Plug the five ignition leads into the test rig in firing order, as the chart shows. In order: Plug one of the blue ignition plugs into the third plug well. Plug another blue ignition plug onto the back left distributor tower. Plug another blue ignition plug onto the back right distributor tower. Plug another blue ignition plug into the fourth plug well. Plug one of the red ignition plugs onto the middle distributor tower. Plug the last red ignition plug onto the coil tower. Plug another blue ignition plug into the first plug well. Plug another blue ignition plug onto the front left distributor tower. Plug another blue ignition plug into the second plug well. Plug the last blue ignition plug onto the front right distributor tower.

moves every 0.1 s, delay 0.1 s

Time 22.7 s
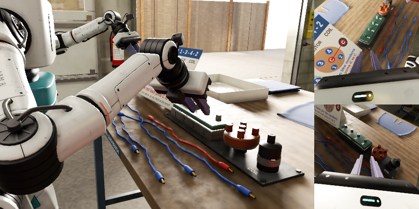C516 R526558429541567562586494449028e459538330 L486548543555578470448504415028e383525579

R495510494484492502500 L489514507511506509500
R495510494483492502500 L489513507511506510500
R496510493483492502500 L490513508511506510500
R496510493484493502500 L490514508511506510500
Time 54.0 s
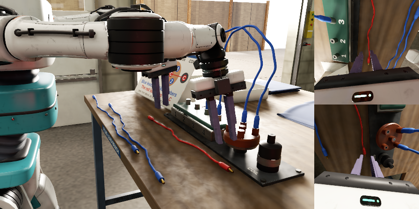C516 R543575416521597486596483522028e490506361 L500576499502599516421511440028e448496542

R500505499484492500500 L487505518513505513500
R500505499484492500500 L487504518513504513500
R500506498483492500500 L488504518513504513500
R500506499483491500500 L488504518513505513500
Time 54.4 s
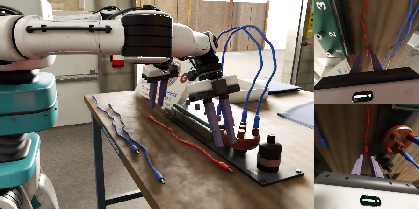C516 R543578415524590465592491537028e494506373 L494578507484592536415506447028e452497533

R500505499484492501500 L488504517513504512500
R500503499487494501500 L491502514510503510500
R500502500492496500500 L494501509506502507500
R500501500496498499500 L497500504503501503500
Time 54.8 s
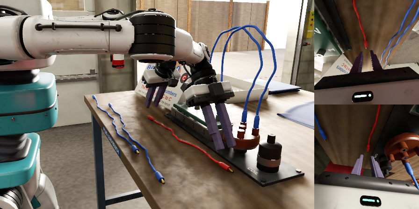C516 R543579415527583450588500547028e495507382 L490579513473583549412500452028e455500527

L499500501
R500500500
hold
R500502500 L500502500
R501513500 L500513500
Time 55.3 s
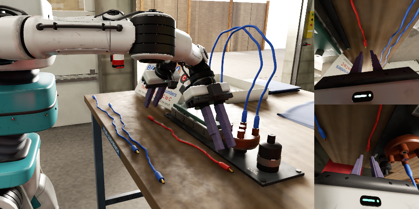C516 R543579415528582449588500547028e495507382 L490579513473582550412500452028e455500526

R502525500 L500525500
R501529501 L501529499
R500526501500499500500 L501527500
R500519500 L500519500
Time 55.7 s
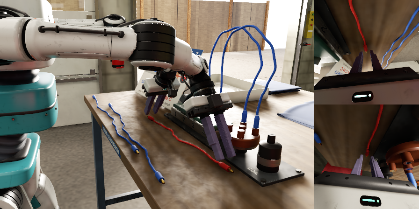C516 R543589415527582449588500547028e495513384 L490589513472582550412500452028e456507525

R501511500 L500511500
R500505500 L500505500
hold
hold
